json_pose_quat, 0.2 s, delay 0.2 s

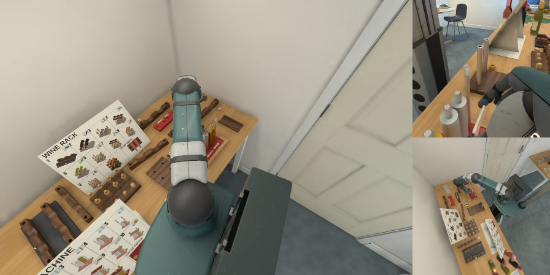R 248 -408 147, -61 9 -79, 19 98 -4, 33, tips 15 14 124, 15 79 125, 6 44 66. Base. Head -65 55. Camera -30 107 940, 24 -52 -82, -91 -42 0
{"arm": {"position": [0.248, -0.408, 0.147], "rotation": [0.323, -0.095, -0.941, -0.013], "gripper": 0.033, "thumb": [0.015, 0.014, 0.124], "index": [0.015, 0.079, 0.125], "middle": [0.006, 0.044, 0.066]}, "base": [0.000, 0.000, 0.000], "head": [-1.141, 0.956]}

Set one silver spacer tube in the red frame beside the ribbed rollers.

{"arm": {"position": [0.248, -0.408, 0.153], "gripper": 0.034, "thumb": [0.015, 0.013, 0.124], "index": [0.015, 0.080, 0.125], "middle": [0.006, 0.044, 0.074]}}
